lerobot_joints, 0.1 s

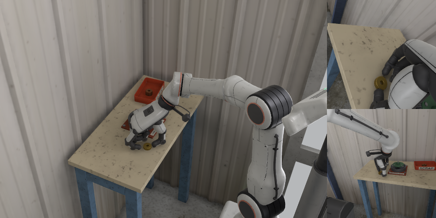R joints 30 3 116 25 66 -112, 521 -115 745, -1 0 -100, 76 65 0, 22, tips 24 36 155, 24 97 155, 9 62 105, -14 57 94, -31 56 84. Torso joints 229. Camera 17 874 1880, 31 -70 -65, -91 -42 2
{"j1.pos": 30.2, "j2.pos": 2.6, "j3.pos": 116.4, "j4.pos": 25.2, "j5.pos": 65.6, "j6.pos": -111.6, "grip.pos": 16, "thumb_x.pos": 23.7, "thumb_y.pos": 35.8, "thumb_z.pos": 154.7, "index_x.pos": 24.1, "index_y.pos": 96.7, "index_z.pos": 155.3, "middle_x.pos": 8.9, "middle_y.pos": 61.9, "middle_z.pos": 105.3, "ring_x.pos": -13.8, "ring_y.pos": 57.5, "ring_z.pos": 93.8, "little_x.pos": -30.5, "little_y.pos": 55.7, "little_z.pos": 84.3, "t1.pos": 228.7}

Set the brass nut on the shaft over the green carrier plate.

{"j1.pos": 30.3, "j2.pos": 2.6, "j3.pos": 116.6, "j4.pos": 25.3, "j5.pos": 65.2, "j6.pos": -111.7, "grip.pos": 16, "thumb_x.pos": 23.7, "thumb_y.pos": 35.0, "thumb_z.pos": 154.9, "index_x.pos": 23.7, "index_y.pos": 97.9, "index_z.pos": 155.8, "middle_x.pos": 8.9, "middle_y.pos": 62.0, "middle_z.pos": 105.5, "ring_x.pos": -13.8, "ring_y.pos": 56.7, "ring_z.pos": 92.9, "little_x.pos": -30.2, "little_y.pos": 56.3, "little_z.pos": 83.9, "t1.pos": 228.6}
